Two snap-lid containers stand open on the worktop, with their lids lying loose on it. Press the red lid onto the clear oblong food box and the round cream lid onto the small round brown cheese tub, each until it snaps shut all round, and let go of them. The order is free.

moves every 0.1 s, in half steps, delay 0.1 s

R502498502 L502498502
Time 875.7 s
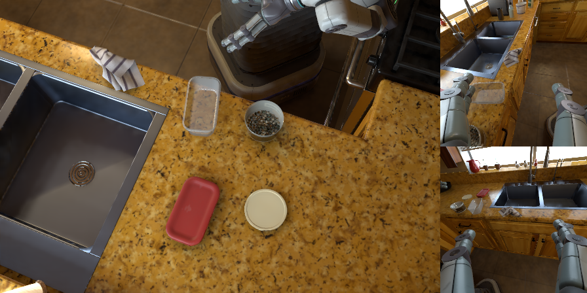C570 R418722500487545412402506517126t500425646i512574647m488574647e430746631 L501730409417555502513516598126t500575645i512426647m488426647e600770439

L495498493502496500500
L484502478504492499500
L471506458504486499500
L458508442508482499500
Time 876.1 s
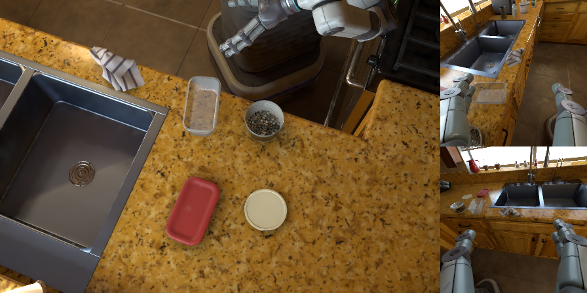C570 R418722500487545412402506517126t500425646i512574647m488574647e430746631 L498731405417556500509514599126t500575645i512426647m488426647e599770437

L448510429510478498500
L445512422510474498500
L445512420510472496500
L445512420510470496500
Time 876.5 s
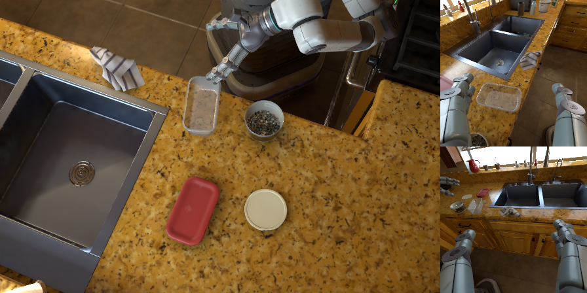C570 R418722500487545412402506517126t500425646i512574647m488574647e430746631 L486734388419558490492506599126t500575645i512426647m488426647e597764427

L449514419510470496500
L448514415512470496500
L450516415512468496500
L454516416511468494500
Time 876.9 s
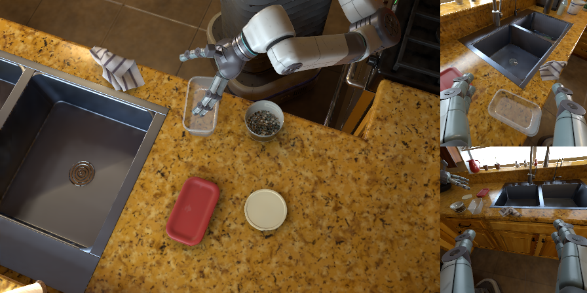C570 R418722500487545412402506517126t500425646i512574647m488574647e430746631 L475738369425562478470498596126t500575645i512426647m488426647e592754415

L460516417511468492500
R501496504 L464516417511468492500
L471518420513466492500
L478518423513468490500
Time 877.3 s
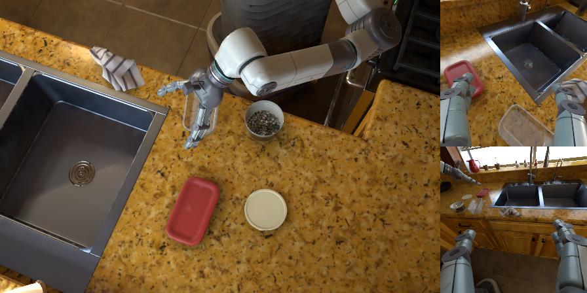C570 R418722500487545412402506517126t500425646i512574647m488574647e430746631 L466743350435569467448492585126t500575645i512426647m488426647e586739404

L486518427511468490500
L497520432510468488500
L508520436512468486500
L519518438512468486500e452376491
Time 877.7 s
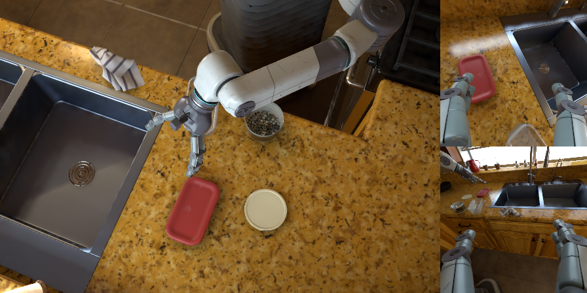C570 R418722500487546412402506517126t500425646i512574647m488574647e430746631 L464749334451578460429491570126t500575645i512426647m488426647e579716396

L526520445512470484500
L531524453512472484500
L534520456512474484500
L536520460512476484500
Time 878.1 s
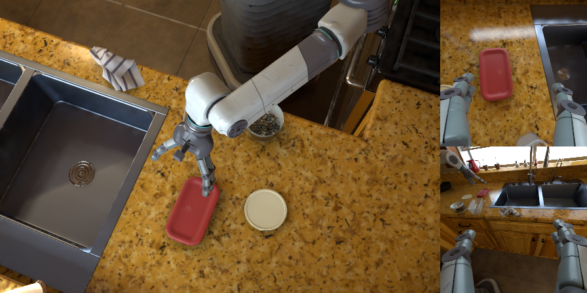C570 R418722500487546412402506517126t500425646i512574647m488574647e430746631 L471755320473587460413495549126t500575645i512426647m488426647e565693395

L529514467508480489500
L523510476507484491500
L514504488503490493500
L507500495501494496500
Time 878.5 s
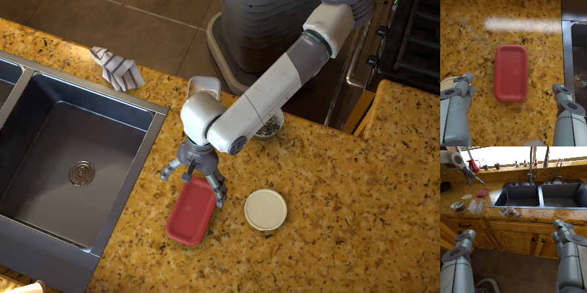C570 R418722500487546412402506517126t500425646i512574647m488574647e430746631 L476759314484591462407500538126t500575645i512426647m488426647e558690395

hold
hold
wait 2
L503496504
L505494503
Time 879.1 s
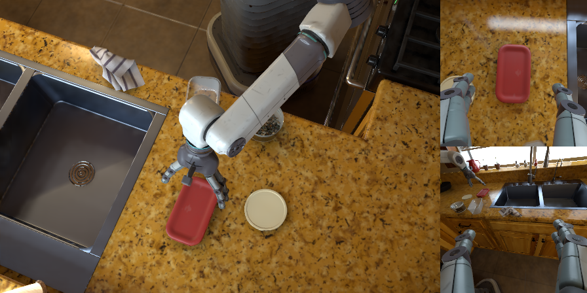C570 R418722500487545412402506517126t500425646i512574647m488574647e430746631 L476759313485591462407500537126t500575645i512426647m488426647e557690395

L505492505
hold
hold
hold
L500512498502500500500t500497500i500503500m500503500
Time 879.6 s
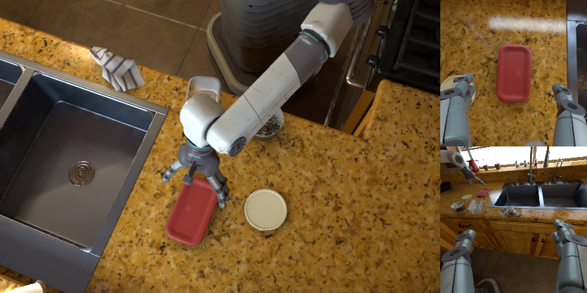C570 R418722500487545412402506517126t500425646i512574647m488574647e430746631 L476758313485591462407500537126t500575645i512426647m488426647e557690395

L496532490504500499500t500496501i500503501m500503501
L493554483504500499500t500486504i500511503m500511503
L491564481504500499500t500498500i500501500m500501500
L493564483t500492502i500507502m500507502
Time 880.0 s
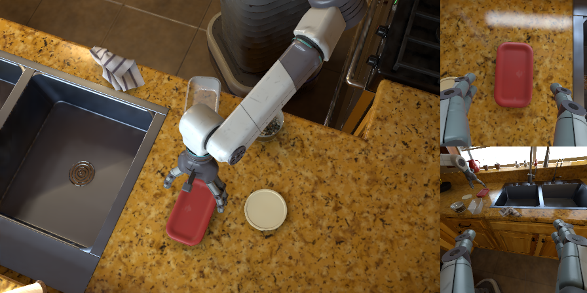C570 R418722500487545412402506517126t500425646i512574647m488574647e430746631 L475766311486592464407500537123t500570647i512430648m488430648e552692394

L496556485t500505497i500497498m500497498
L496540490t500497500i500502500m500502500
L499526496t500505498i500497498m500497498
L500510500
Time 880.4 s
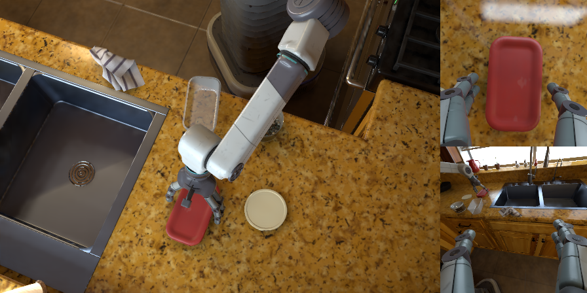C570 R418722500487546412402506517126t500425646i512574647m488574647e430746631 L474779307486593466407500537117t500567647i512433648m488433648e545698393

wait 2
L503496504i500499500m500499500
Lt500496500i500503500m500503500
Lt500494500i500505500m500505500
hold
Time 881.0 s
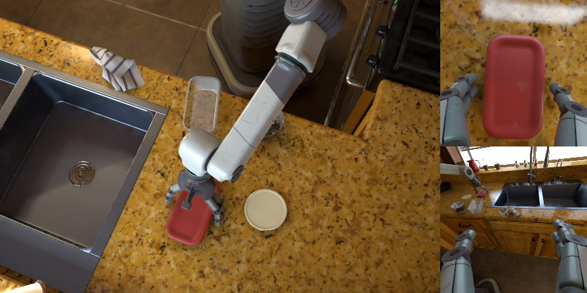C570 R418722500487545412402506517126t500425646i512574647m488574647e430746631 L474781307486593465407500537121t500570646i512431647m488431647e544699393

Li500505500m500505500
Lt500498500i500505500m500505500
Li500505500m500505500
Lt500497500i500505500m500505500
Lt500497500i500505500m500505500
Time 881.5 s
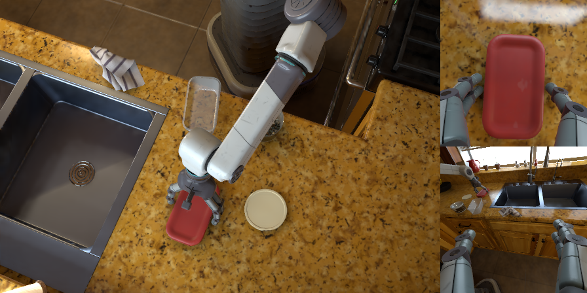C570 R418722500487545412402506517126t500425646i512574647m488574647e430746631 L474781307486593465407500537106t500563646i512440647m488440647e544699393

Lt500497500i500505500m500505500
Lt500497500i500505500m500505500
Lt500497500i500505500m500505500
Lt500496500i500505500m500505500
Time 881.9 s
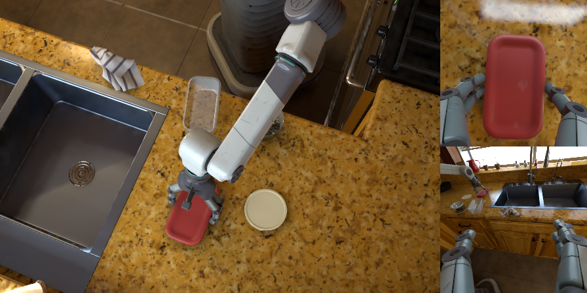C570 R418722500487545412402506517126t500425646i512574647m488574647e430746631 L474781307486593465407500537096t500559646i512446647m488446647e544699393

Lt500500499i500501500m500501500
Lt500491501i500506501m500506501
Lt500481501i500513501m500513501
Lt500474500i500518500m500519500
L501492504t500476500i500518500
L504478510t500474499i500521499m500521499
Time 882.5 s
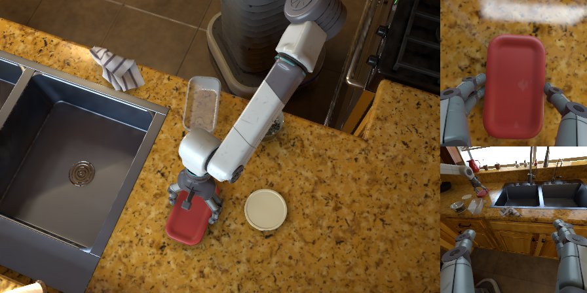C570 R418722500487545412402506517126t500425646i512574647m488574647e430746631 L474781307486593465407500537092t500557646i512448647m488448647e544699393

L507460519
L514444538500498500500
L519436558500496500500e559472505
L524436573500494500500
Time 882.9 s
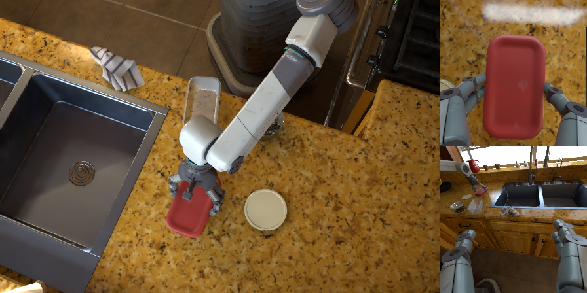C570 R418722500487545412402507517126t500425646i512574647m488574647e430746631 L475773312486593465407500536092t500557646i512448647m488448647e550694394

L527440583500492502500
L530452588502492502500e580522507
L529466591502492500500e576570504
L530476597502490500500
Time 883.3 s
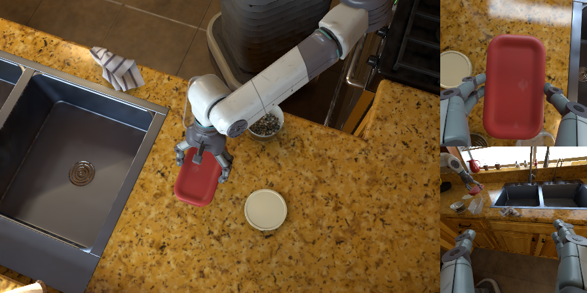C570 R418722501487545412402506517126t500425646i512574647m488574647e430746631 L481762330486592465405498531091t500557646i512448647m488448647e569695395

L530484599502488502500e548646511
L531490604502488502500
L539498603502488500500
L535496604500488500500
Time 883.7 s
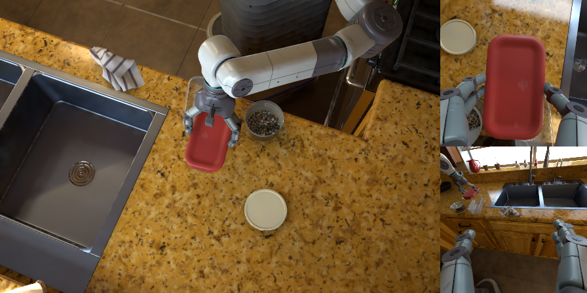C570 R418722500487546412402506517126t500425646i512574647m488574647e430746631 L487759353487592464403495522091t500557646i512448647m488448647e582730400

L535498604500488500500
L529498595502490500500
L528498587502490500500e518508513
L523498571502492500500e520494509
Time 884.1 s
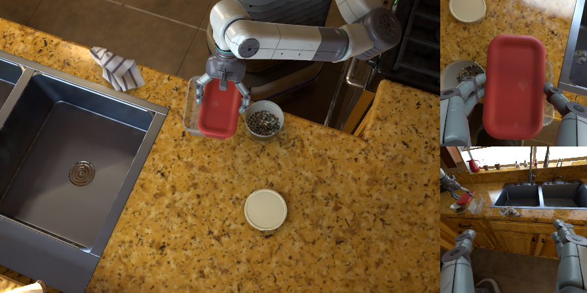C570 R418722500487545412402506517126t500425646i512574647m488574647e430746631 L493759372489592463401494515091t500557646i512448647m488448647e585740404

L518498552502494500500e515488504
L511498531e508482499
L505500517e506484497
L503498508
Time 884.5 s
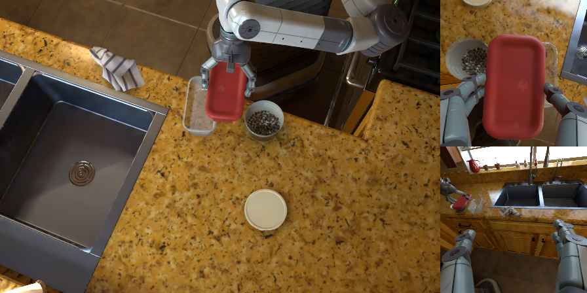C570 R418722500487545412402506517126t500425646i512574647m488574647e430746631 L496759381490592463401494512092t500557646i512448647m488448647e590739406

L503496504
hold
hold
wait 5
L487502494500498502500
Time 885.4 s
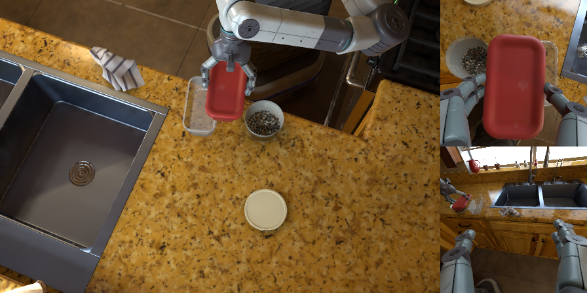C570 R418722500487545412402506517126t500425646i512574647m488574647e430746631 L496759381490593463401494512092t500557646i512448647m488448647e590738406

L471508484501498506500
L458512478501498508500
L452516477501500508500
L460514488501500508500
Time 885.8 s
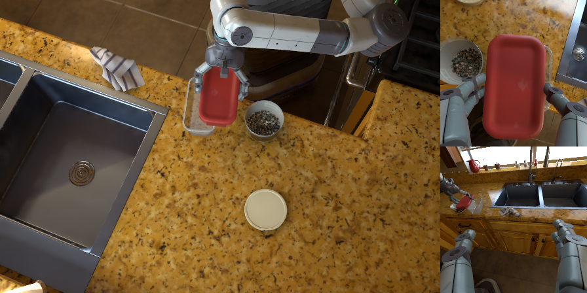C570 R418722500487545412402506517126t500425646i512574647m488574647e430746631 L490761378488592464401491510092t500557646i512448647m488448647e587734403

L469510499
L483514505
L491518506
L494516503
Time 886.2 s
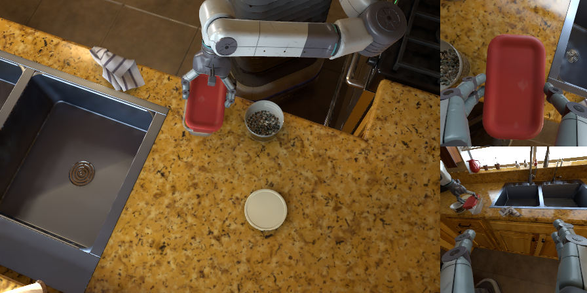C570 R418722500487545412402506517126t500425646i512574647m488574647e430746631 L483766376485592465401488510092t500557646i512448647m488448647e584728400

L492512503
L490506504
L491500506
L491498506499500496500
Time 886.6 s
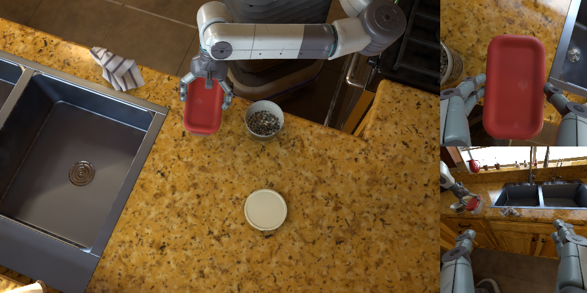C570 R418722500487546412402506517126t500425646i512574647m488574647e430746631 L480769376485592465401487510092t500557646i512448647m488448647e583725399

L492500503499500492500
L494498503498500490500
L496500503498500490500
L498502502498500490500
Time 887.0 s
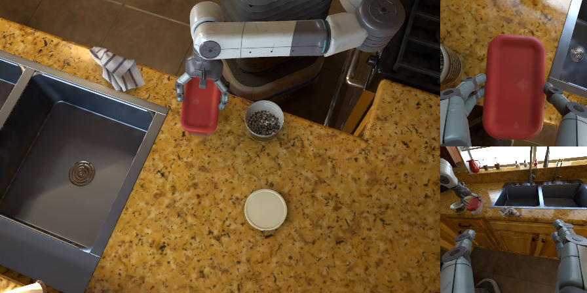C570 R418722500487545412402506517126t500425646i512574647m488574647e430746631 L479770377490593464401493510092t500557646i512448647m488448647e579715397

L501502504499500492500
L501502504
L502502502
L502502502
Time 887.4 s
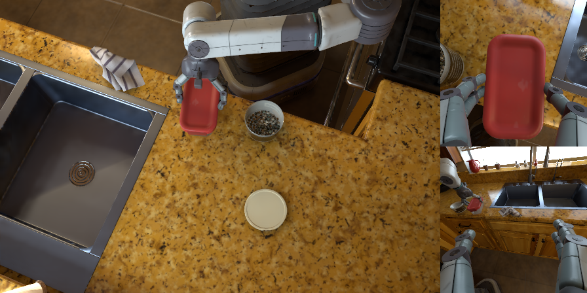C570 R418722500487545412402506517126t500425646i512574647m488574647e430746631 L478771377495593463401499510091t500557646i512448647m488448647e575706395

L502500502500500500500
L502500502
hold
L502502502t500470499i500523499m500523499
